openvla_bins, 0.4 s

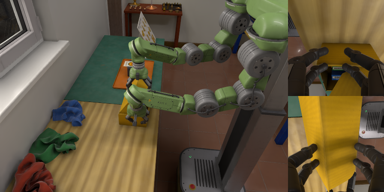R -25 -29 1148, 1 79 62, 99 7 -10, 73, tips 18 -44 147, 18 45 146, -18 45 147, -18 -45 147. L -32 119 1124, 3 49 87, -99 -10 8, 30, tips 18 23 146, 18 -23 146, -18 -24 146, -18 21 146. Base. Camera 877, 2 -78 -62

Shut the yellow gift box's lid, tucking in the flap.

131 132 131 127 136 118 120 128 132 128 128 121 127 128 120 127 128 134 128 128 128 128 128 128 128 61 128 128 128 128 128 128 128 129 129 128 130 129 128 128 128
